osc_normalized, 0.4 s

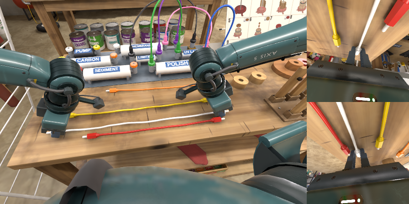R 304 -329 16, -10 -48 -87, 98 -20 0, 16. L 405 161 16, 10 48 -87, -98 20 0, 16. Base. Head -20 48. Camera 104 -27 382, 63 -23 -74, -34 -94 0

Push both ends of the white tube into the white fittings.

[0.041, 0.051, 0.287, 0.486, -0.148, -0.049, 1.00, 0.019, -0.034, 0.284, -0.501, 0.067, 0.046, 1.00, 0.000, 0.000, 0.000, 0.000, 0.000]
